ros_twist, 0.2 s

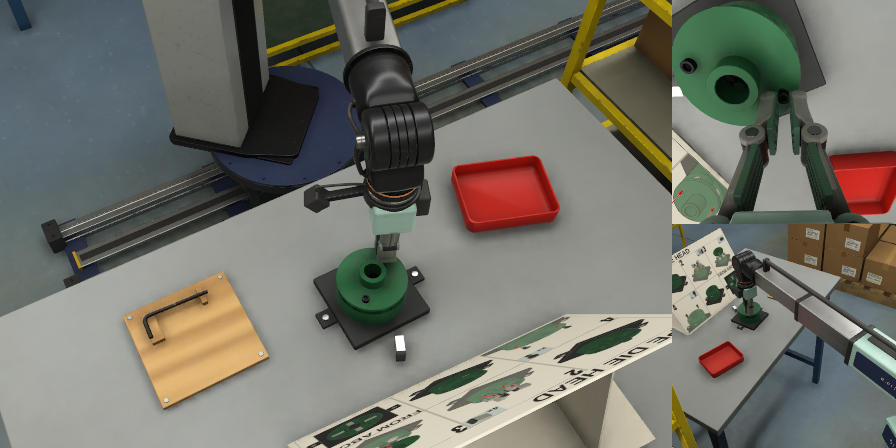R 398 -774 76, 1 0 -100, -34 94 0, 9. Base. Camera 461 -1328 944, -13 55 -83, 97 24 1

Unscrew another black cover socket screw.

twist: {linear: {x: -0.011, y: 0.012, z: 0.000}, angular: {x: 0.00, y: 0.00, z: 2.20}}
gripper: {position: 0.000}
cmd_vel: {linear: {x: 0.000, y: 0.000}, angular: {z: 0.00}}
